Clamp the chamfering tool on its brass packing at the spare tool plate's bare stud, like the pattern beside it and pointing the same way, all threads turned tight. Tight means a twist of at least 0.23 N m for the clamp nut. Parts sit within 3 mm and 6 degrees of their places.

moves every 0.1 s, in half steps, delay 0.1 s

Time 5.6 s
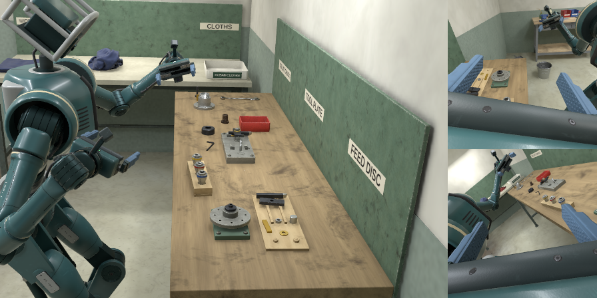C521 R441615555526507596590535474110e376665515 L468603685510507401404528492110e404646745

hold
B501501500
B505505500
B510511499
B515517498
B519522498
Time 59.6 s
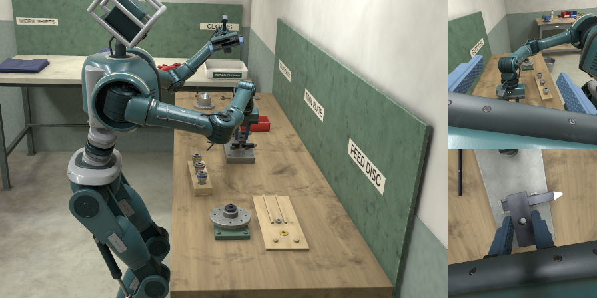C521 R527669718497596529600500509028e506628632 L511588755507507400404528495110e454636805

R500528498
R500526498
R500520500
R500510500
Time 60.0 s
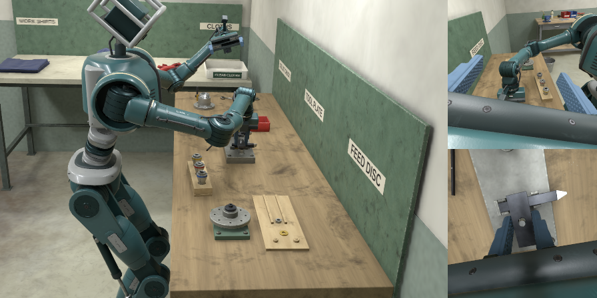C521 R527674718497596529600500509028e506631631 L511588755507507400404528496110e454636805

hold
R500502500500500500500
hold
R500502500498500500510
R500502500498500500508
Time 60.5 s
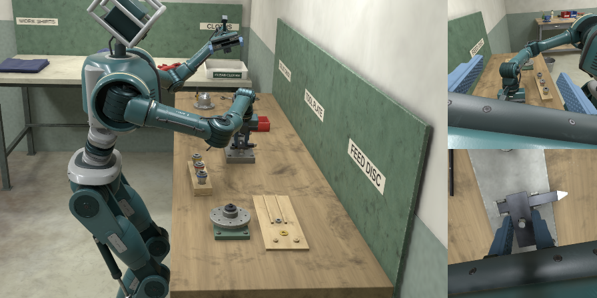C521 R527674718498596530600500509028e505631631 L511588755507507400404528496110e454636805

R500502500
hold
R500496500
R500476500
R501452494502502500505
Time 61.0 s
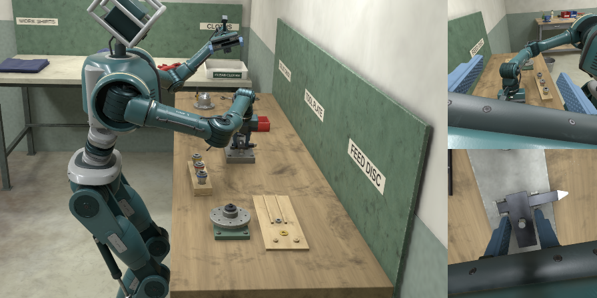C521 R527675718498596529600500508036e505631631 L511588755507507400404528496110e454636805

R506440469500508500500
R513442439498516500500
R517460411498522502500
R519484398498524502500
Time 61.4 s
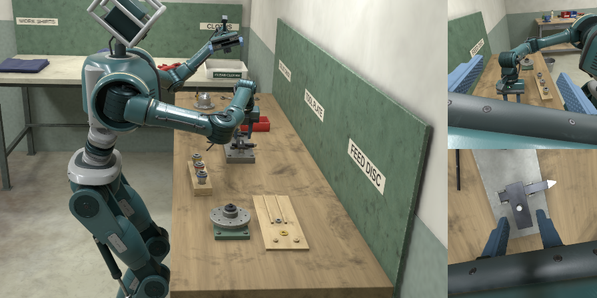C521 R528664712500596529600500503041e507626626 L511588755507507400404528495110e454636805

R522496390498526502500
R522498390498526500500
R522500390498528500500
R522500390498528502500
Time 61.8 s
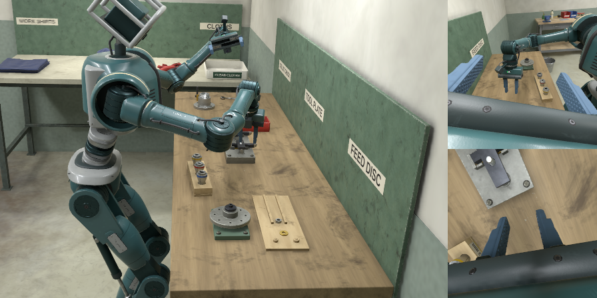C521 R532661690504596527599500485041e505626607 L511588755507507400404528495110e454636805

R520502388498526502500
R520502388498526500500
R522502390498528500500
R522504390500528502500
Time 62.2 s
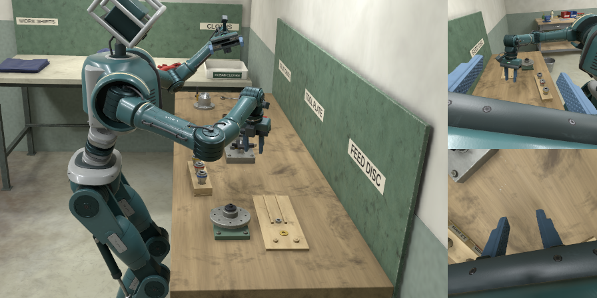C521 R537662667509596525594500466041e498626588 L511588755507507400404528495110e454636805

R522506390500526500500
R520506390498526500500
R520508388498526500500
R522508390500526500500
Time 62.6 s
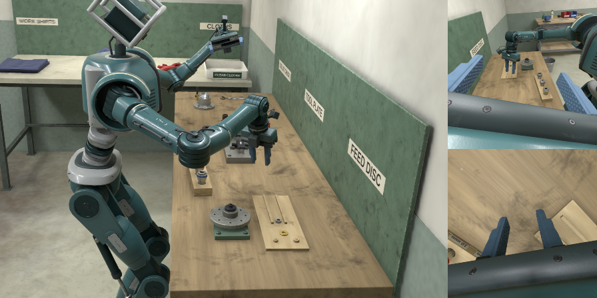C521 R541663644514597522585500448041e488625574 L511588755507507400404528495110e454636805

R522512390500526500500
R520514390500528500500
R520516390500528498500
R520516390500526498500
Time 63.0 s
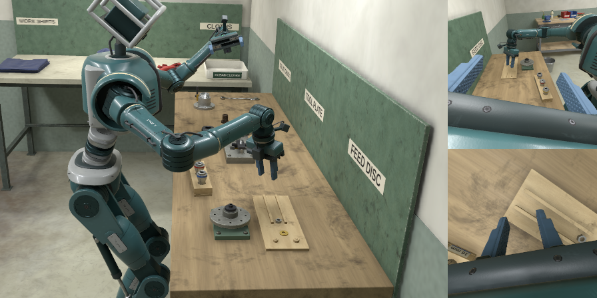C521 R546665621518597519574500433041e478623565 L511588755507507400404528495110e454636805

R520518390500526498500
R520520390500526498500
R521520392500526498500
R520520390500526498500
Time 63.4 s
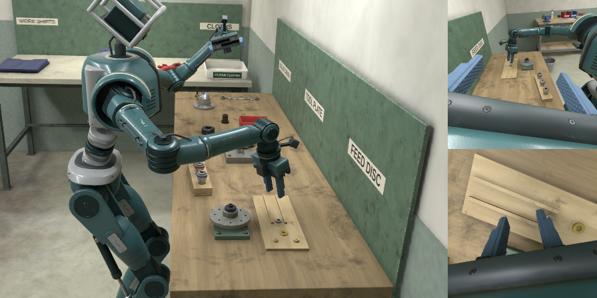C521 R550669599522596516560500420041e470622559 L511588755507507400404528495110e454636805

R519526396500526498500
R518534404500524498500
R512540433500516498500
R505538464500508498500
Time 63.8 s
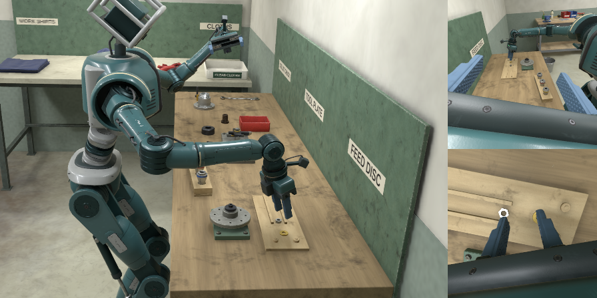C521 R554674577526596513544500410041e466622557 L511588755507507400404528495110e454636805

R502524488500504500500
hold
hold
R500500500
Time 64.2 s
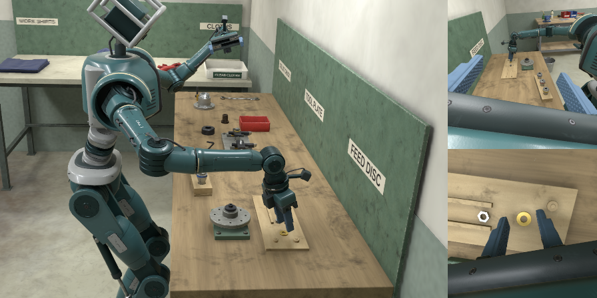C521 R555679573527596512540500409041e466624557 L511588755507507400404528495110e454636805

R500504500
R502516500
R502526500
R502526500
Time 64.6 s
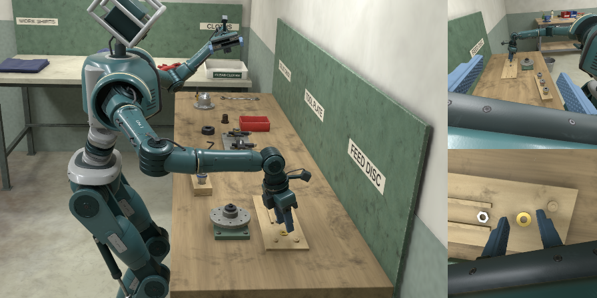C521 R555680573527596512541500409041e466624557 L511588755507507400404528496110e454636805

R502518502
R500510502
hold
hold
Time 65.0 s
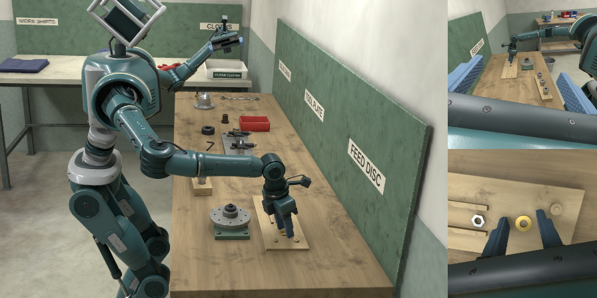C521 R556684573527596512541500409041e466625558 L511588755507507400404528495110e454636805

R500500500500500500476
hold
R500500498
hold
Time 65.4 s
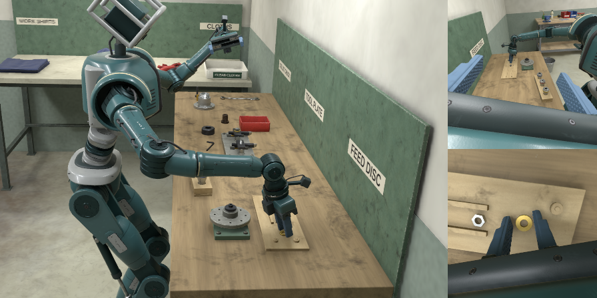C521 R555684573527596512541500409027e466625558 L511588755507507400404528496110e454636805

hold
hold
hold
R500500500500500500490
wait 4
R500476502
R499452506
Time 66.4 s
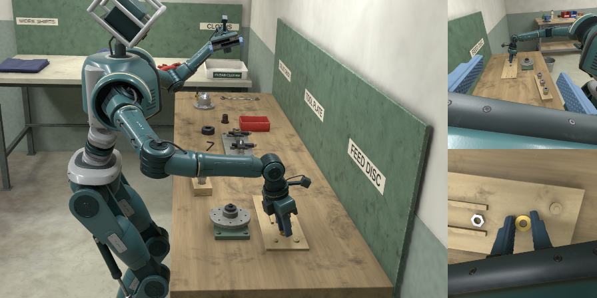C521 R555684573527596512541500409023e466625558 L511588755507507400404528496110e454636805

R496432526500498500500
R491430551500496500500
R487446579500494500500
R482468596500492500500
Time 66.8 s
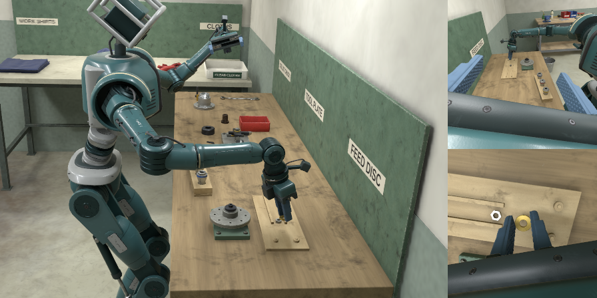C521 R554672578527596512542500409023e466622557 L511588755507507400404528496110e454636805

R481482606500492500500
R482484611500492500500
R482484611500492500500e532502519
R481484608502492500500
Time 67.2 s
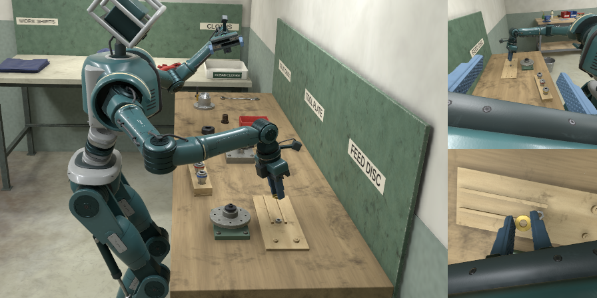C521 R550667599526596513547499412023e469623559 L511588755507507400404528496110e454636805

R481486608502492500500
R480488610500492502500
R480488612500492502500
R480488612500492500500
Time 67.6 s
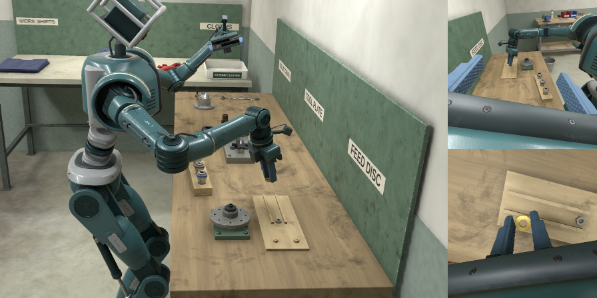C521 R546664621525596515552500414023e477624564 L511588755507507400404528496110e454636805

R481492608502492500500
R481494608500492500500
R480494610500492500500
R480494610500492500500
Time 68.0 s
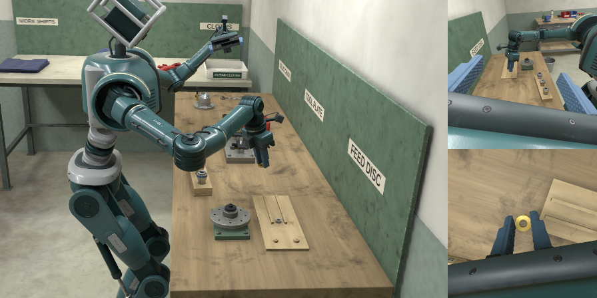C521 R542662644524596516556500417023e488626575 L511588755507507400404528496110e454636805

R481498608502492500500
R481500608502492498500
R480504610500492500500
R480506612500492500500
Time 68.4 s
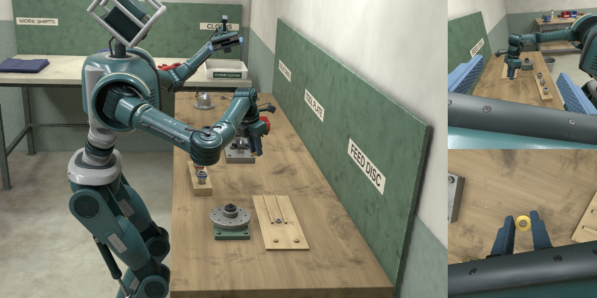C521 R538661667523596518561500421023e498628590 L511588755507507400404528496110e454636805

R480506610500492500500
R480508610502492498500
R481508608502492498500
R478510610502492500500
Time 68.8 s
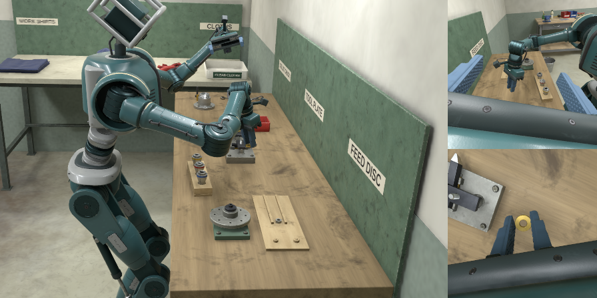C521 R533663690522596519565500424023e505629609 L511588755507507400404528496110e454636805

R479510608500494500500
R481510602500494500500
R487512579500494498500
R491514549
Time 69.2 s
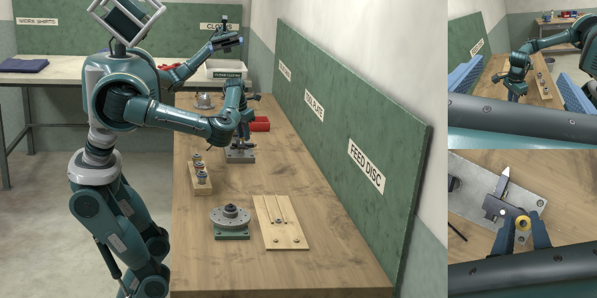C521 R529665712521596520569500428023e506628629 L511588755507507400404528496110e454636805

R495510522
hold
R500500500
hold
hold
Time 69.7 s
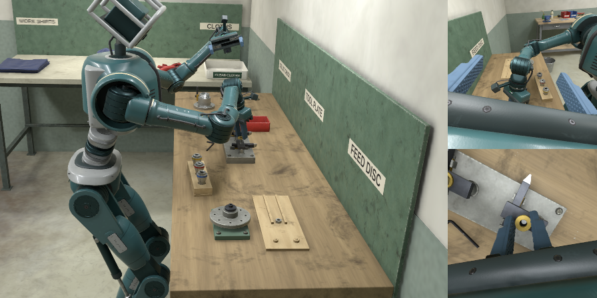C521 R528667719521596520570500429023e506629634 L511588755507507400404528496110e454636805

R502504500500498500500
R502508498
R502512498
R500514500
R500518500
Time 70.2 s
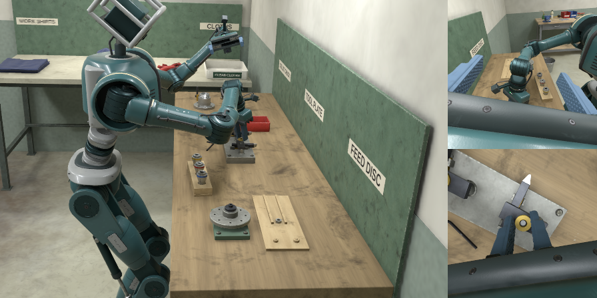C521 R528669719521596521571500429023e506629634 L511588755507507400404528496110e454636805

R500518500
R500514500
R500510500
R500506500
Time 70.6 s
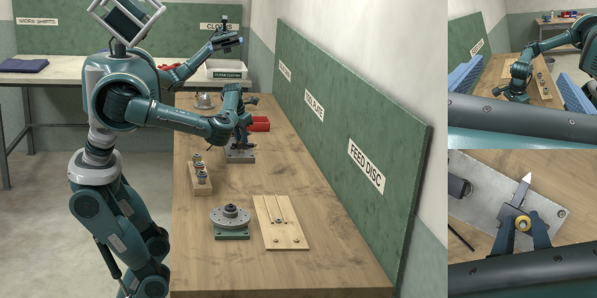C521 R528672719521596521571500429023e505631634 L511588755507507400404528496110e454636805

hold
hold
R500502500500500500510
R500502500500500500509
hold
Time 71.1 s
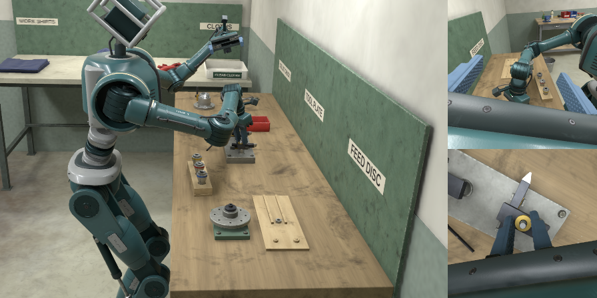C521 R528672719521595521571500429029e505631634 L511588755507507400404528496110e454636805

hold
R498490500
R500470498
R505452480500504502503
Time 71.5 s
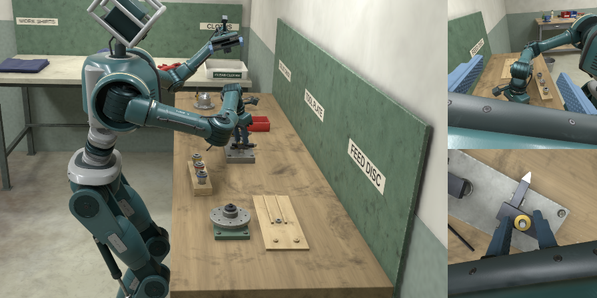C521 R528671719521596521571500429032e505631634 L511588755507507400404528495110e454636805

R509446449499510506500
R515458419497514506500
R518478402497516508500
R519494394499518508500
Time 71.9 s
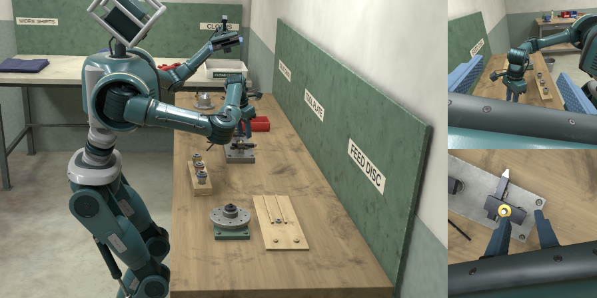C521 R530661707520596518565501424035e507627627 L511588755507507400404528495110e454636805

R519500394499518508500
R519502392497518508500
R519502394497518508500
R519502394497518508500
